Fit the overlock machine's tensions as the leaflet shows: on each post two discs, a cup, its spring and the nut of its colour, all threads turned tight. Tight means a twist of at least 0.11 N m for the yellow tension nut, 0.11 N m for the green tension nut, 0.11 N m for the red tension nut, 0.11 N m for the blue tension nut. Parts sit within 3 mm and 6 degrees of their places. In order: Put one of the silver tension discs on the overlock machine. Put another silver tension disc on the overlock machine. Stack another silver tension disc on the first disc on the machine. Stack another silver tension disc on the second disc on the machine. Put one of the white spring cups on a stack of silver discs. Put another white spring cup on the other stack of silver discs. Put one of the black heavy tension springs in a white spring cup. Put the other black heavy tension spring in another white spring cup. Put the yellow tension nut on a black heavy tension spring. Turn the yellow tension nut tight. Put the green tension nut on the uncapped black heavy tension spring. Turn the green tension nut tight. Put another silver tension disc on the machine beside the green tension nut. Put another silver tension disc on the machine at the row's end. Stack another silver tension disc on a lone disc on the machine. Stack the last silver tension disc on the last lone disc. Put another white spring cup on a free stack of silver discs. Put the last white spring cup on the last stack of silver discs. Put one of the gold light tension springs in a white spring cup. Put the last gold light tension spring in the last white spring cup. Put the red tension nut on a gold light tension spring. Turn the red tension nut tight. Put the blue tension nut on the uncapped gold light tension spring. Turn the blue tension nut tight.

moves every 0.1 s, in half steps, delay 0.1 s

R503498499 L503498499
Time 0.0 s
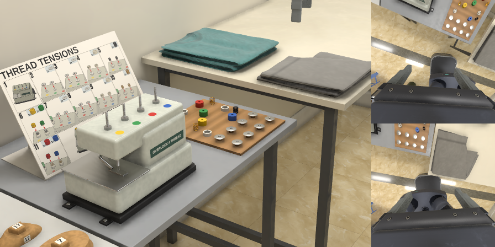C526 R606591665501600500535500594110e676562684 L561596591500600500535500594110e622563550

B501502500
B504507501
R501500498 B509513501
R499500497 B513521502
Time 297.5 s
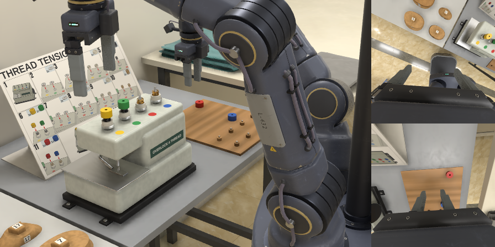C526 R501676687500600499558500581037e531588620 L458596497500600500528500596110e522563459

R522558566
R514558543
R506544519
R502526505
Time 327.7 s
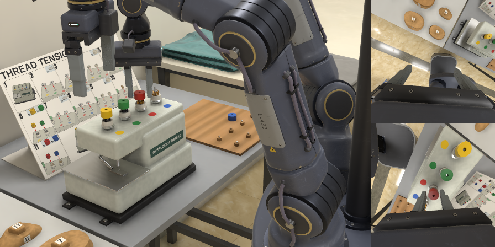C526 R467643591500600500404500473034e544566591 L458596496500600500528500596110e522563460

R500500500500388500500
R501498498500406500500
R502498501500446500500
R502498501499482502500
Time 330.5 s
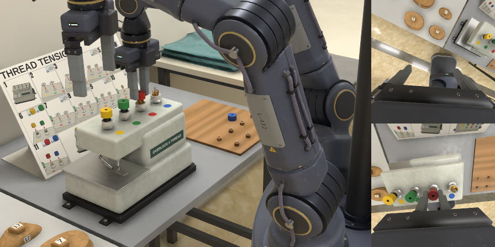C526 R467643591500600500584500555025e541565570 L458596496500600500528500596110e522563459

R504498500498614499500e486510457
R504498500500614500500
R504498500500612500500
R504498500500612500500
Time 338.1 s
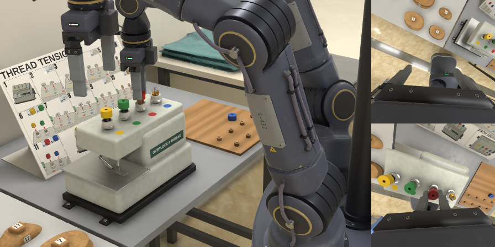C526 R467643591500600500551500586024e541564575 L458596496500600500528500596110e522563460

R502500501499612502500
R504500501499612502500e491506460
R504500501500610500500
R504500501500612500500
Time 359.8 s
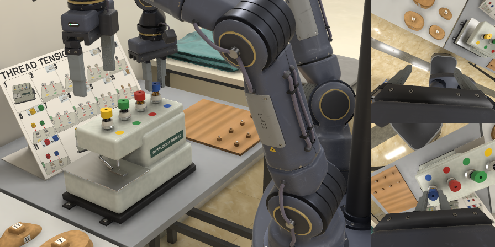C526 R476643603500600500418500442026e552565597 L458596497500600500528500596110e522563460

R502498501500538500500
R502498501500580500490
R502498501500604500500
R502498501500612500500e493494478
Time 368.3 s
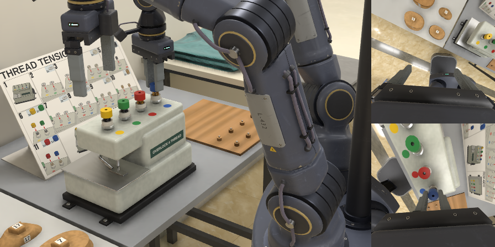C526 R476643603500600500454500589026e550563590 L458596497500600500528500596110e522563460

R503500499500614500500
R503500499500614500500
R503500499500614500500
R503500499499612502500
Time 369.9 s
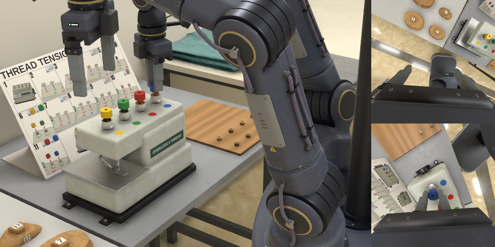C526 R476643603500600500532500405026e540566560 L458596497500600500528500596110e522563460

R503500499500612500500
R503500499500610500500
R503500499500576500500
R502500501500534500500
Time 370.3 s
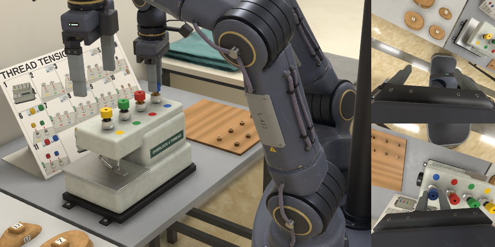C526 R476643603500600500461500408026e535571552 L458596496500600500528500596110e522563459

hold
hold
R502500501500498500510
R502500501500498500508
hold
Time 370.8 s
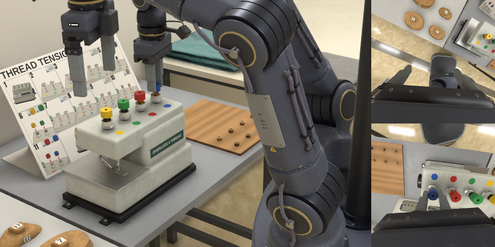C526 R476643603500600500459500409026e534571552 L458596496500600500528500596110e522563459

hold
hold
hold
hold
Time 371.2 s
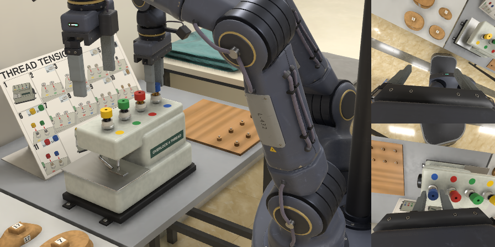C526 R476643603500600500459500409034e534571552 L458596496500600500528500596110e522563460

R503498499500488500500
R503498499500470500500
R502498501500440500500e510488519
R502500501500412500500
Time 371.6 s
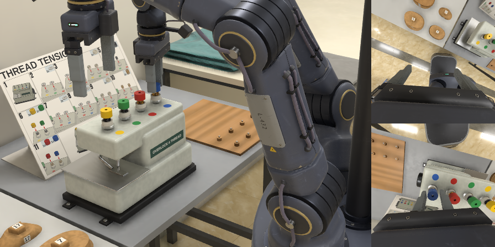C526 R476643602500600500480500402034e536569554 L458596496500600500528500596110e522563459

R502500501500394500500
R502498501500388500500
R502498501500388500500
R502498501500390500500
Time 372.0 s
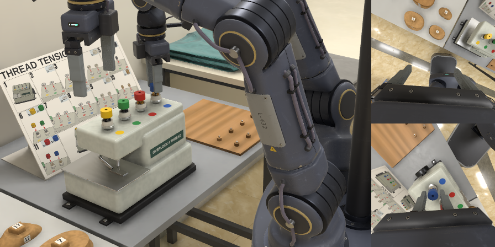C526 R476643603500600500556500417034e541565563 L458596496500600500528500596110e522563459

R503498499500392500500
R503498499499390502500
R503498499499390502500
R502498501500388500500
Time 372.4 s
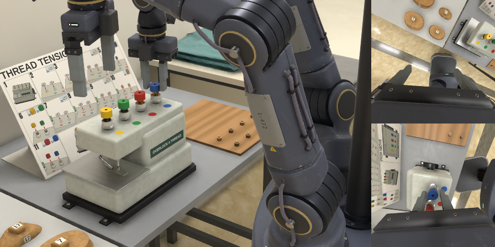C526 R476643602500600500598500482034e546563573 L458596496500600500528500596110e522563459

R502498501500390500500e508498531
R502500501500388500500
R503500499500392500500
R503498499500390500500
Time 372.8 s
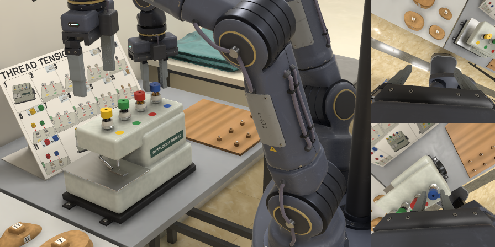C526 R476643602500600500582500558034e548562580 L458596496500600500528500596110e522563459

R502498501502390501500
R502498501502388501500
R503500499500390500500
R503498499500388500500
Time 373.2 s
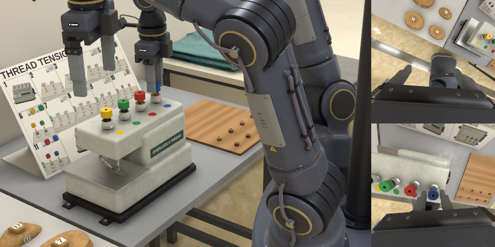C526 R476643602500600500515500599034e549562586 L458596496500600500528500596110e522563459

R502498501500390500500
R502498501500390500500e501504515
R502500501500390500500
R503500499502392501500
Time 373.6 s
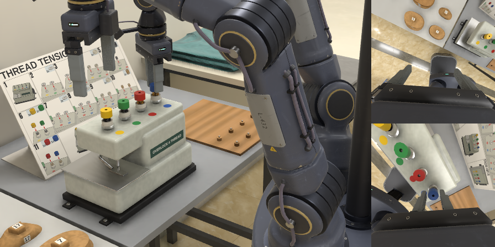C526 R476643603500600500440500580034e550563590 L458596496500600500528500596110e522563459

R503498499502388501500
R500498500500390500500
R500498500500392500500
R502500501500390500500
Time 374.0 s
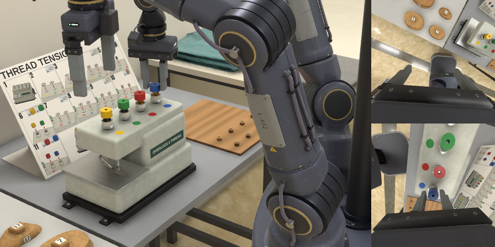C526 R476643603500600500400500502034e551564594 L458596497500600500528500596110e522563459

R503498499500390500500
R502498501500392500500
R503498499500428500500
R502500501502468501500
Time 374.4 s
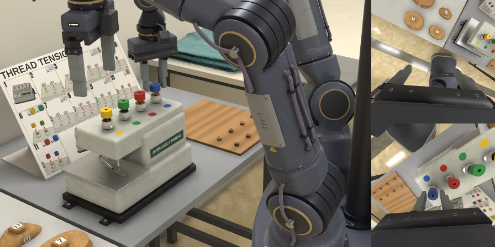C526 R476643603501600500418500443034e551565598 L458596497500600500528500596110e522563459

hold
R503498499499500502484
hold
hold
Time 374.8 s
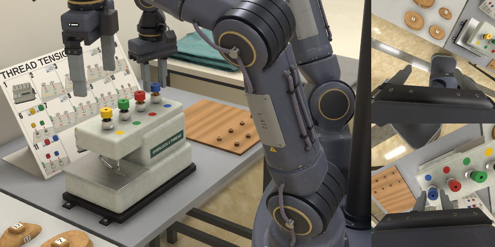C526 R476643603500600500418500442034e552565598 L458596497500600500528500596110e522563459

hold
hold
hold
R502500501500502500500e495498492
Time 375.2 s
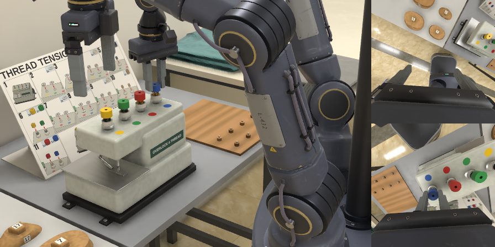C526 R476643603500600500418500442024e552565598 L458596497500600500528500596110e522563460

R502500501500536500500
R502500501500580500490
R502500501500608500500
R502500501498614499500
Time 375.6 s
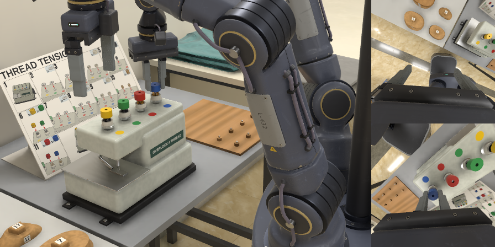C526 R476643602500600500401500486024e552564595 L458596496500600500528500596110e522563459

R502500501498614499500
R502500501498612499500
R502500501498614499500
R503500499498612499500e492498476
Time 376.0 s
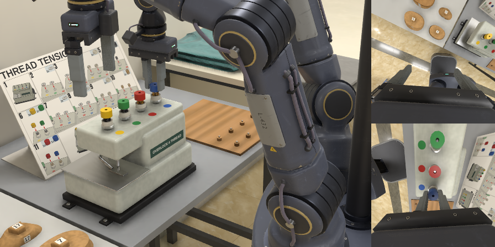C526 R476643603500600500423500563024e551563592 L458596496500600500528500596110e522563459

R503500499498612499500
R503500499498614499500
R503500499498614499500
R503500499498614499500
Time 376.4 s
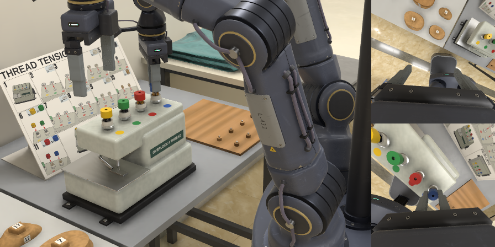C526 R476643603500600500493500600024e550563587 L458596497500600500528500596110e522563460

R503500499498616499500
R503500499497612501500e491498471
R503500499499610502500
R503500499499614502500
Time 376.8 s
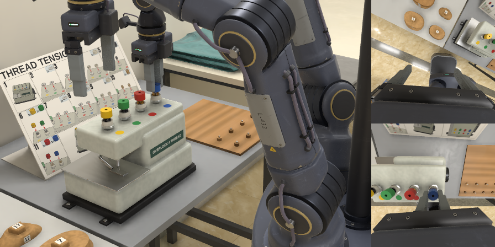C526 R476643603500600500576500565024e548562581 L458596497500600500528500596110e522563460

R503500499499614502500
R503500497499614502500
R503500497499612502500
R503500497499614502500e484506458
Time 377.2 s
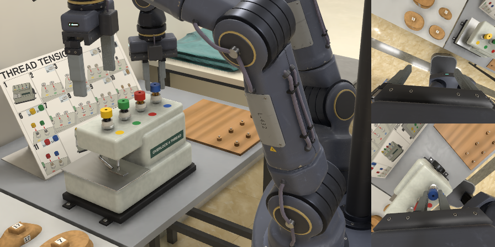C526 R476643603500600500600500500024e546563575 L458596497500600500528500596110e522563459

R503500499499614502500
R501500498499612502500
R501500498499612502500
R501500498500612500500
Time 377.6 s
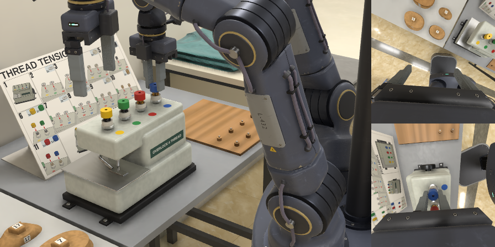C526 R476643603500600500568500426024e542564566 L458595497500600500528500596110e522563460

R501500498500614500500
R501500498500614500500e471522447
R501500498500614500500
R501500498500608500500
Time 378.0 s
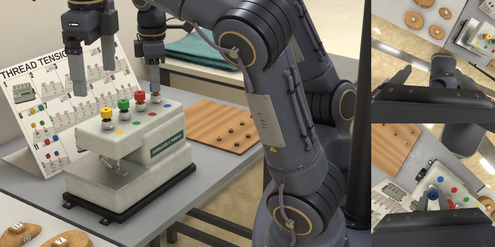C526 R476643603500600500491500400024e537569555 L458596497500600500528500596110e522563460

R500500500500574500500
R500500500500532500500
hold
hold
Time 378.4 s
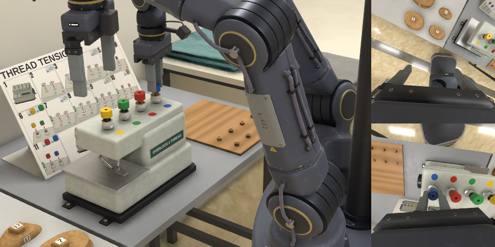C526 R476643603500600500458500409024e534571552 L458596496500600500528500596110e522563459

R502500501500498500510
R502500501500498500509
hold
hold
R502500501
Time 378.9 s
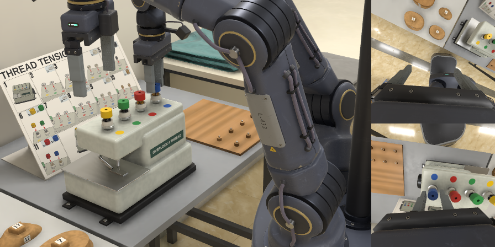C526 R476643602500600500459500409033e534571552 L458596496500600500528500596110e522563459

R502500501500488500500
R502498501500470500500
R502498501500440500500
R502498501499410502500
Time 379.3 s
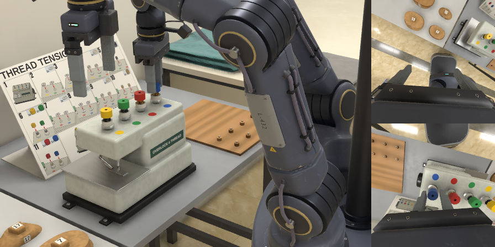C526 R476643602500600500480500402033e536569554 L458596496500600500528500596110e522563459

R504498501499394502500
R504498501500390500500
R503500499502390501500
R500500500502390501500
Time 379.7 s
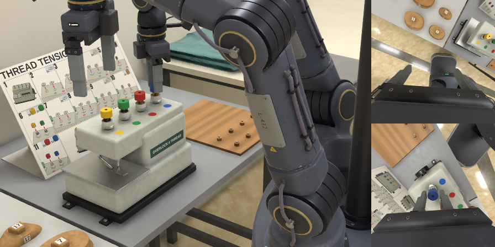C526 R476644603500600500555500416033e541565564 L458596496500600500528500596110e522563459

R503498499500390500500
R502498501500388500500e515492540
R502498501500390500500
R503498499500388500500
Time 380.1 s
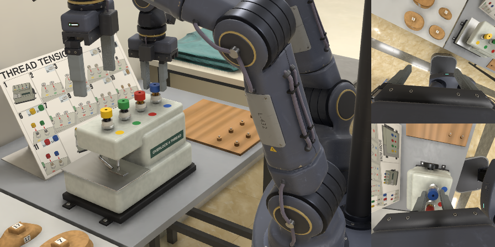C526 R476644603500600500600500491033e545563573 L458596496500600500528500596110e522563459

R502498501500390500500
R502498501500388500500
R502498501500390500500
R503498499500390500500
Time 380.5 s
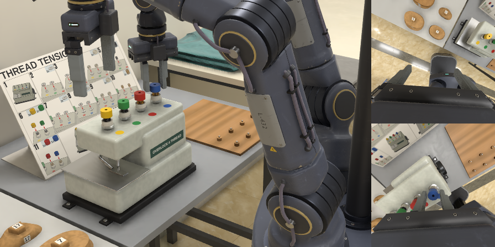C526 R476643603500600500581500558033e548562581 L458596496500600500528500596110e522563459

R503500499500390500500
R503500499500390500500e503502520
R503498499500390500500
R503498499500388500500
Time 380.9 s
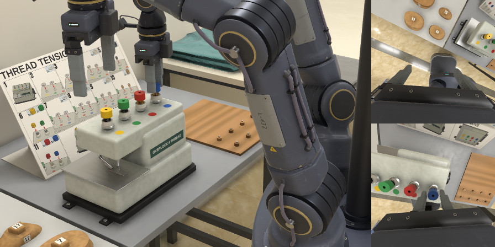C526 R476644602500600500514500599033e549563586 L458596496500600500528500596110e522563459

R502498501502392501500
R502500501502390501500
R502500501500390500500
R502498501500390500500
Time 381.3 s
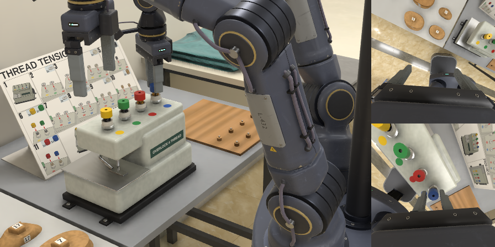C526 R476644603500600500440500580033e550563591 L458596496500600500528500596110e522563459

R502498501500390500500
R503498499500390500500e500502511
R503500499500388500500
R501498498502388501500
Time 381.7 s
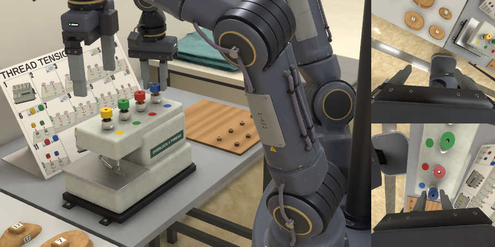C526 R476643602501600500401501512033e551564594 L458596497500600500528500596110e522563459

R502498501502390501500
R502498501500392500500
R503500499500424500500
hold
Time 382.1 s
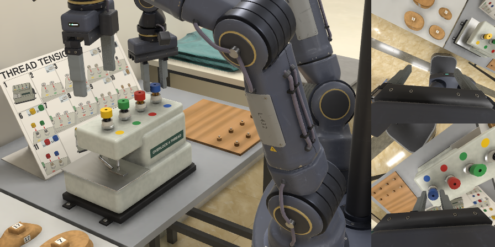C526 R476644603500600501418501443033e551565597 L458596497500600500528500596110e522563459

R503498499499494502500
R500498500499500502485
R500498500500500500500
hold
